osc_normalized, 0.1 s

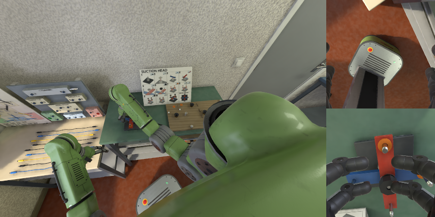R 543 -91 113, 1 0 -100, 56 83 0, 25, tips 18 -21 130, 18 20 131, -18 20 131, -18 -20 131. L 435 191 70, 0 0 -100, 48 -88 0, 126, tips 18 74 147, 18 -74 147, -18 -74 147, -18 74 147. Base. Head -35 52. Camera 95 -42 739, 51 -36 -78, -57 -82 0

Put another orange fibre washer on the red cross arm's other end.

[-0.004, -0.118, 0.018, -0.004, 0.001, 0.174, 0.58, 0.000, 0.000, 0.000, 0.000, 0.000, 0.000, 0.000, 0.000, 0.000, 0.000, 0.000, 0.000, 0.000, 0.000, 0.000, 0.000, 0.000, 0.000, -1.00, 0.000, 0.000, 0.000, 0.000, 0.000, 0.000, 0.000, 0.000, 0.000, 0.000, 0.000, 0.000, 0.000, 0.000, 0.000, 0.000, 0.000]
